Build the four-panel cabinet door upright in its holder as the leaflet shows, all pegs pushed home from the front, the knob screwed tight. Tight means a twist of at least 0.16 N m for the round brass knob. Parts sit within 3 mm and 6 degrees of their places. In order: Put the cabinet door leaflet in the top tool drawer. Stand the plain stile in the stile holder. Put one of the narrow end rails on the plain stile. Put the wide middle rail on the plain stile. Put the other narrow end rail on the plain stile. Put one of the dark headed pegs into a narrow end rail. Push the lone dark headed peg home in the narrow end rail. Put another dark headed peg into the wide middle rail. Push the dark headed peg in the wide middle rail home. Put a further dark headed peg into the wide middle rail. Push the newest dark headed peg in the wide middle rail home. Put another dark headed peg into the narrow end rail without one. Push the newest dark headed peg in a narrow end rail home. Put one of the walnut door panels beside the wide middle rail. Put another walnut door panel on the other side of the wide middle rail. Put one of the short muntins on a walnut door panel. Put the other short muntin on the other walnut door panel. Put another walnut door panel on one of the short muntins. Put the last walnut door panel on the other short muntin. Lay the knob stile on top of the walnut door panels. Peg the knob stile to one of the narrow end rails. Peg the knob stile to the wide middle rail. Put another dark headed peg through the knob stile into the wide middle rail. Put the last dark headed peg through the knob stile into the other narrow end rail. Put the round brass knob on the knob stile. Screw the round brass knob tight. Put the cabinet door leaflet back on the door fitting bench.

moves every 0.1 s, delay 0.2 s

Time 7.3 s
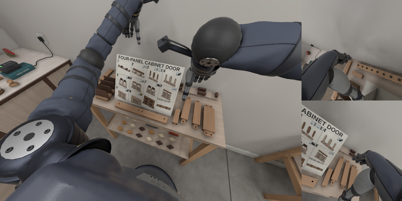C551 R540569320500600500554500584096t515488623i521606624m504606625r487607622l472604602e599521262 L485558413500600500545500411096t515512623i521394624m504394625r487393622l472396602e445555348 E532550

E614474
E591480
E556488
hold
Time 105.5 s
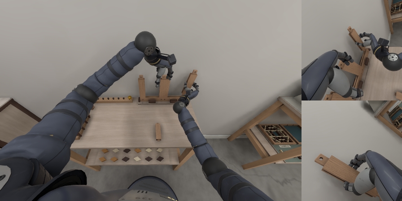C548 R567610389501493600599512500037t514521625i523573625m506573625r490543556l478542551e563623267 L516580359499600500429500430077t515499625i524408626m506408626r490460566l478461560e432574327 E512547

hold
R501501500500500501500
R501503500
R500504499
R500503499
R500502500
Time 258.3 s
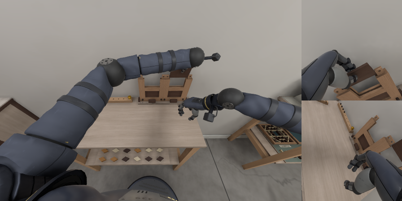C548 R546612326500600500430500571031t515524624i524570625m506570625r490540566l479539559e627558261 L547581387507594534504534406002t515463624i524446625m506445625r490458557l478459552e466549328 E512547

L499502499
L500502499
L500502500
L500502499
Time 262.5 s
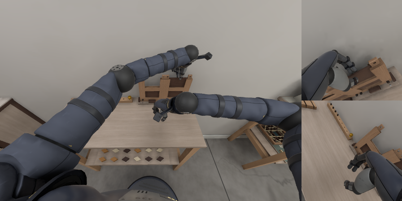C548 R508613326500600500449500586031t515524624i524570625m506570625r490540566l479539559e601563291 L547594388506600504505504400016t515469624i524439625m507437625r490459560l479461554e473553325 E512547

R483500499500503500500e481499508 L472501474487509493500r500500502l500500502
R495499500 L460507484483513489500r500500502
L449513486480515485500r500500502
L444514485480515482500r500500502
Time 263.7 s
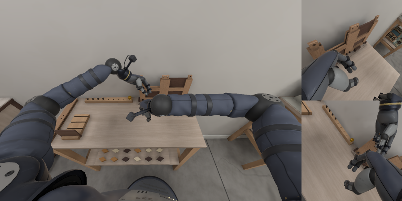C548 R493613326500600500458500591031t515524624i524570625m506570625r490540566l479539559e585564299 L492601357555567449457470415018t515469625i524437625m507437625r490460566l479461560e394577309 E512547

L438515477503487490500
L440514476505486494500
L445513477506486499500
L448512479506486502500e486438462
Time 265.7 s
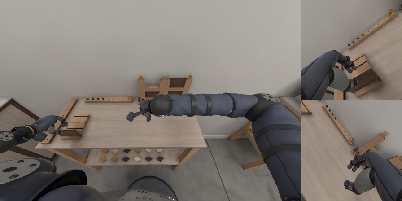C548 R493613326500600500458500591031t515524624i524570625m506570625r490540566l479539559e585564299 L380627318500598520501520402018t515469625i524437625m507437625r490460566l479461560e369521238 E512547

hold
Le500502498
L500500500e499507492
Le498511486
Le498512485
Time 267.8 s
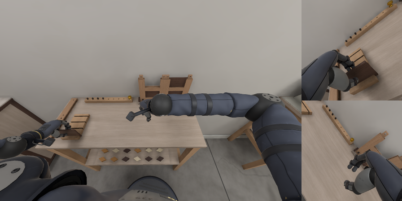C548 R493612326500600500458500591031t515524624i524570625m506570625r490540566l479539559e585564299 L380636318499598520502520402018t515469625i524437625m507437625r490460566l479461560e366536232 E512547

L500494500501506500500
L499487501502513499500
L498481501503518499500
L499478500504523499500
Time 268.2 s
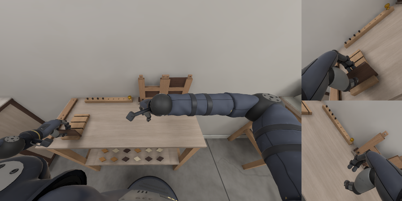C548 R493612326500600500458500591031t515524624i524570625m506570625r490540566l479539559e585564299 L380633318502598521492521403018t515469625i524437625m507437625r490460566l479461560e366537227 E512547

L498477500505527498500
L498477502505529496500
L498479504506529493500
L498481505508529491500
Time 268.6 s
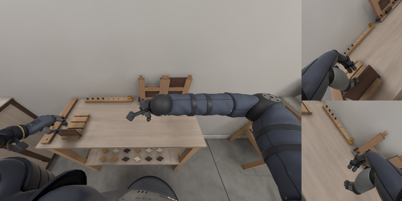C548 R493612326500600500458500591031t515524624i524570625m506570625r490540566l479539559e585564300 L379625319511596525462528412018t515469625i524437625m507437625r490460566l479461560e368549217 E512547

L498484507509527488500e494535526
L497486508511525485500e496541532
L497490509514520482500e499542534
L497495511515511480500e502537530
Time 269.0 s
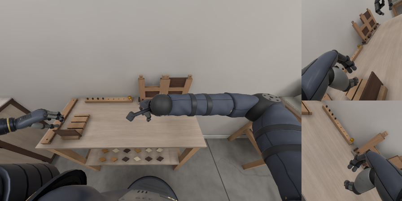C548 R493613326500600500458500591031t515524624i524570625m506570625r490540566l479539559e585564299 L379616322540587528434549443018t515469625i524437625m507437625r490460566l479461560e367571225 E512547

L498499512514496483500e512541508
L501502511511482488500e525550484
L504501508504474495500e530541468
L504497507499471502500
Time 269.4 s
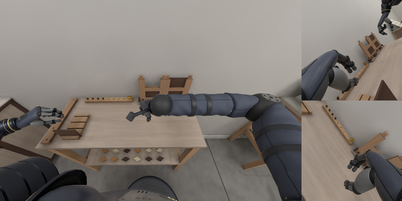C548 R494613326500600500458500591031t515524624i524570625m506570625r490540566l479539559e586564299 L379615326559569542447572455018t515469625i524437625m507437625r490460566l479461560e370584231 E512547

L503494505495473506500
L502494504494477507500
L502494504495482506500
L501496502496487505500
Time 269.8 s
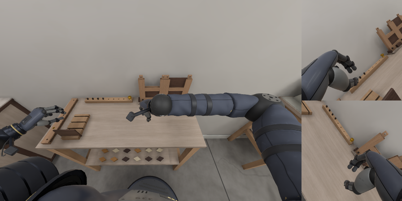C548 R493613326500600500458500591031t515524624i524570625m506570625r490540566l479539559e585564299 L380614331536572559466570436018t515469625i524437625m507437625r490460566l479461560e379593217 E512547

L501497500498493503500
hold
L500500500
hold
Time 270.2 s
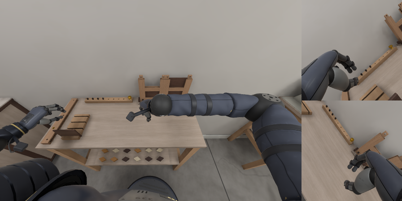C548 R493613326500600500458500591031t515524624i524570625m506570625r490540566l479539559e585564299 L380613331522576561473565428018t515469625i524437625m507437625r490460566l479461560e379586210 E512547

hold
hold
L500499500
L501497501499501501500
L501494503498502503500
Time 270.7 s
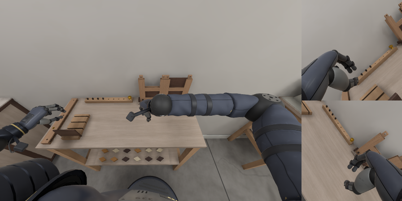C548 R493613326500600500458500591031t515524624i524570625m506570625r490540566l479539559e585564299 L379613331522576561473565429018t515469625i524437625m507437625r490460566l479461560e379587210 E512547

L501491504496503505500
L501488506495505507500e487482510
L503485509494507509500e485480515
L506483512492508510500e482474520
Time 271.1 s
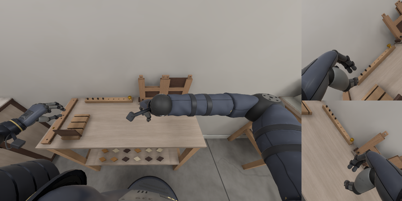C548 R493613326500600500458500591031t515524624i524570625m506570625r490540566l479539559e585564299 L380610332520580557467560427018t515469625i524437625m507437625r490460566l479461560e376582211 E512547

L510481515491508511500e481469524
L515481518491508512500e482468529
L521483521490509513500e483466537
L527485524490510514500e485467542
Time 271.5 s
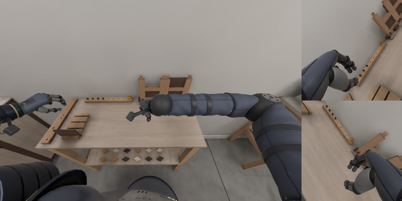C548 R493612326500600500458500591031t515524624i524570625m506570625r490540566l479539559e585564299 L384601339511590543448542426018t515469625i524437625m507437625r490460566l479461560e367567223 E512547

L534487527490509514500
L540490528491508513500
Re500500500 L547494529493507512500e497483556
L553498528494507510500e502488558
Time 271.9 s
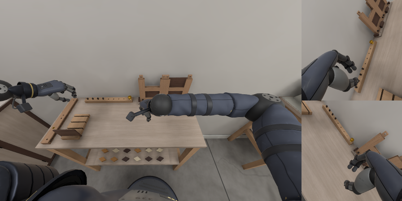C548 R493612326500600500458500591031t515524624i524570625m506570625r490540566l479539559e585564299 L395597348498595530433521429018t515469625i524437625m507437625r490460566l479461560e363557238 E512547

L558502525495506507500e506497559
L561503523498504505500e510504557
Re500501499 L563504519499502502500e514511553
Re500500499 L564505515500501498500e517519549
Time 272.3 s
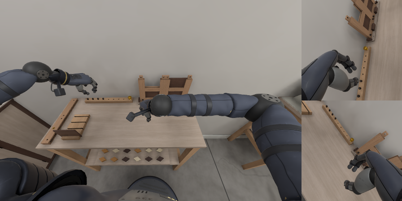C548 R493613326500600500458500591031t515524624i524570625m506570625r490540566l479539559e585564299 L419597359488597522424505435018t515469625i524437625m507437625r490460566l479461560e363553263 E512547

L563507511500499495500e520525544
L561506508501497493500e522529539
L555503505501496491500e522532531
L548502503501495490500e522532524
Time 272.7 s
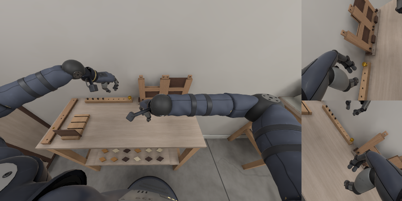C548 R493613326500600500458500591031t515524624i524570625m506570625r490540566l479539559e585564299 L450599365492597522425509434018t515469625i524437625m507437625r490460566l479461560e374563290 E512547

L542501501500495489500e521530519
L535500500500494489500e520529514
L528499500499494490500e518527510
L522500500499495492500e515522507
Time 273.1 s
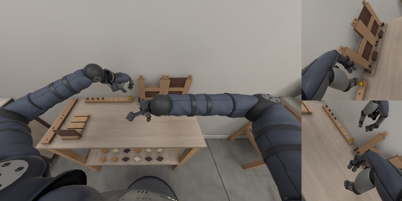C548 R493613326500600500458500591031t515524624i524570625m506570625r490540566l479539559e585564299 L467600366505598521432519429018t515469625i524437625m507437625r490460566l479461560e381574297 E512547

L516500500499496493500e512517504
L510499500500497495500e509512502
L505499500500498497500
hold
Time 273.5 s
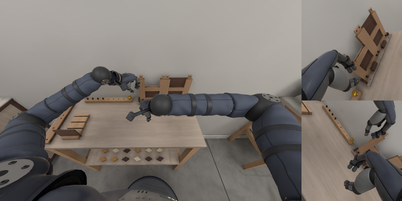C548 R493613326500600500458500591031t515524624i524570625m506570625r490540566l479539559e585564299 L476600366515597520440525424018t515469625i524437625m507437625r490460566l479461560e388584300 E512547

hold
L498501499
L488503494500498501500
L475506487500495501500
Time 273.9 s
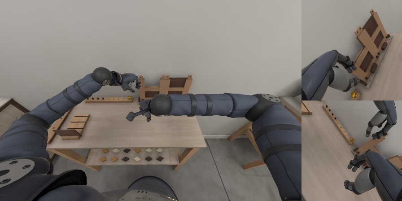C548 R493613326500600500458500591031t515524624i524570625m506570625r490540566l479539559e585564299 L477600366516597520441526423018t515469625i524437625m507437625r490460566l479461560e389586300 E512547

L461511479499492500500
L450513474499490500500
L445514472499489500500
L445515471499489500500
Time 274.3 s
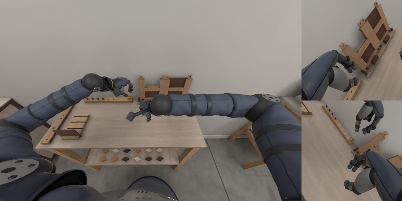C548 R493613326500600500458500591031t515524624i524570625m506570625r490540566l479539559e585564299 L461604358513597521450525417018t515469625i524437625m507437625r490460566l479461560e375577285 E512547

L447515472499489501500
L447515472498490501500e493413462
L446515471498489500500
L444514471499488500500
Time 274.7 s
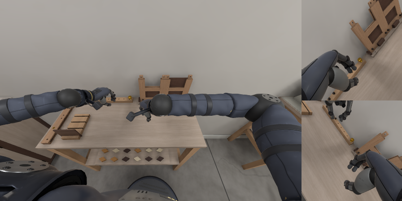C548 R493613326500600500458500591031t515524624i524570625m506570625r490540566l479539559e585564299 L437611346509597522464524410018t515469625i524437625m507437625r490460566l479461560e365543266 E512547

L443515471499489500500
L442516471498489501500
L443517471498488501500
L445516471498488501500
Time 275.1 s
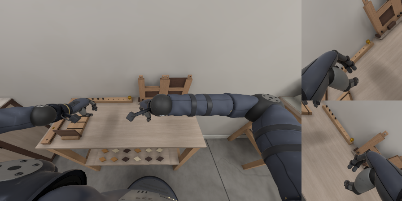C548 R493613326500600500458500591031t515524624i524570625m506570625r490540566l479539559e585564299 L412618334505597522480522405018t515469625i524437625m507437625r490460566l479461560e366529248 E512547

L447515471498489501500
L449515473499490500500
L459512479499492500500
L471509485499494501500
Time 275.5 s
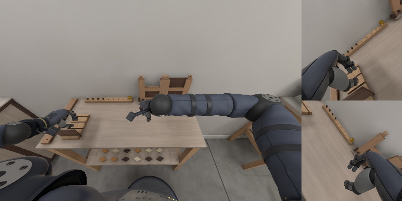C548 R493613326500600500458500591031t515524624i524570625m506570625r490540566l479539559e585564299 L388624322501598521496521402018t515469625i524437625m507437625r490460566l479461560e367530230 E512547

L485505493499497501500
hold
hold
hold
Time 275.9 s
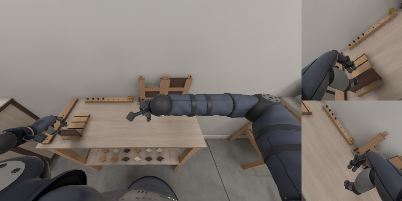C548 R493613326500600500458500591031t515524624i524570625m506570625r490540566l479539559e585564299 L380627318500598520501520402018t515469625i524437625m507437625r490460566l479461560e368532226 E512547

L500510499
L500520499
L500522500
L500520500
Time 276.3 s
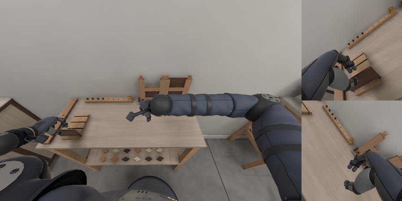C548 R493613326500600500458500591031t515524624i524570625m506570625r490540566l479539559e585564299 L380630318500598520501520402018t515469625i524437625m507437625r490460566l479461560e367533226 E512547

L500512500
hold
hold
hold
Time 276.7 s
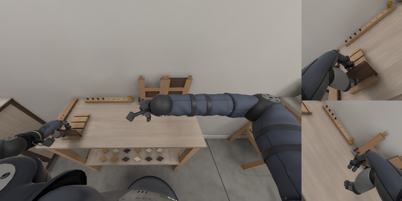C548 R493613326500600500458500591031t515524624i524570625m506570625r490540566l479539559e585564299 L380637318500598520501520402018t515469625i524437625m507437625r490460566l479461560e366541226 E512547

Lt500495500i500504500m500505500
Lt500494500i500505500
Li500505500m500505500
Lt500495500i500505500m500506500
Lt500495500i500505500m500506500
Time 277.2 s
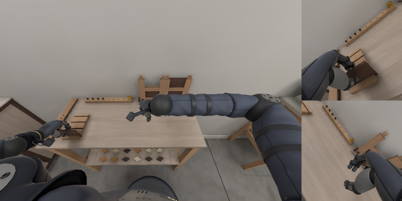C548 R493613326500600500458500591031t515524624i524570625m506570625r490540566l479539559e585564299 L380636318500598520501520402009t515465625i524441625m507441625r490460566l479461560e366541227 E512547

Lt500495500i500505500m500506500
Lt500498499i500502500m499502499
Lt501493498i499502499m499503498r500499499l500500499
L500499500t501490496i499503498m499504497r500500497l500500497
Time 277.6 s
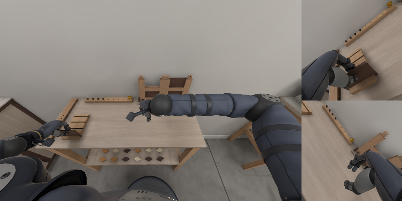C548 R493613326500600500458500591031t515524624i524570625m506570625r490540566l479539559e585564299 L380636318500598520501520402003t515463625i524445626m507445627r490460566l479461560e366541227 E512547

L500492500
L502483501t501490497i499505499m500505498r500500497l501500497
L513476507i499505499m500506498r500500497l501499498
L526472515501500500500
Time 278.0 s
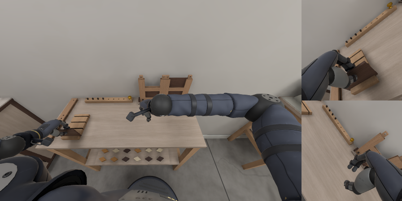C548 R493613326500600500458500591031t515524624i524570625m506570625r490540566l479539559e585564299 L380634318500598520501520402002t515462624i524445625m506445626r490460563l479461557e366540226 E512547

L539473521503500500500r500500497l500500498
L546475526503500500500
L548476527503500500500r499499498l500500498
L548475527503500500500
